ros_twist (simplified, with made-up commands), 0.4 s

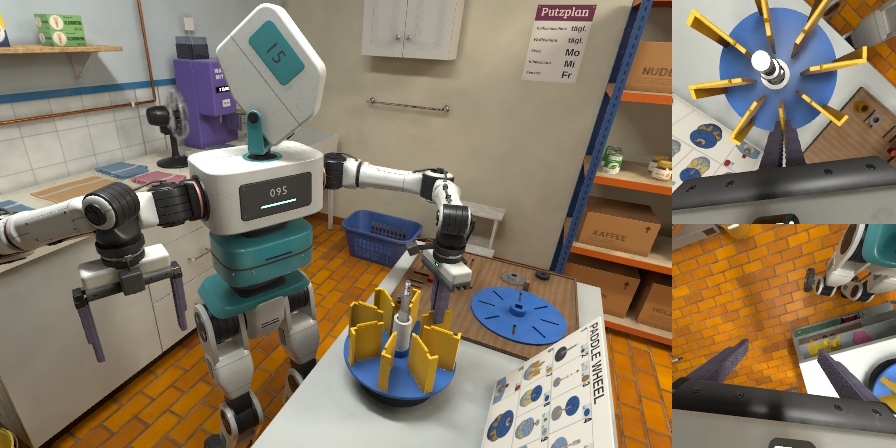R 328 -383 260, 0 0 -100, 0 100 0, 128. L 520 215 162, 0 0 -100, -94 33 0, 5. Base. Camera 974 -443 768, -72 54 -44, 59 80 3

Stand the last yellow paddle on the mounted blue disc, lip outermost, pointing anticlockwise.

right_twist: {linear: {x: 0.000, y: 0.000, z: 0.000}, angular: {x: 0.00, y: 0.00, z: 0.00}}
right_gripper: {position: 0.128}
left_twist: {linear: {x: 0.000, y: 0.000, z: -0.003}, angular: {x: 0.00, y: 0.00, z: 0.00}}
left_gripper: {position: 0.023}
cmd_vel: {linear: {x: 0.000, y: 0.000}, angular: {z: 0.000}}
